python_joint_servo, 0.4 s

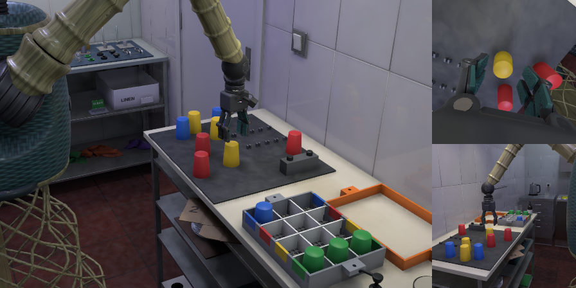R joints 135 -2 21 105 -24 -35 105, 709 -22 124, 0 0 -100, -93 -37 0, 67. Torso joints 688. Base. Camera 227 -1512 841, 25 87 -44, 96 -27 1
arm.servo_j([2.365, -0.040, 0.367, 1.826, -0.412, -0.608, 1.836])
arm.gripper.move(0.067)
torso.move(0.688)
base.move(0.000, 0.000, 0.000)

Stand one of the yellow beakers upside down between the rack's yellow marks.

arm.servo_j([2.363, -0.045, 0.376, 1.828, -0.411, -0.600, 1.837])
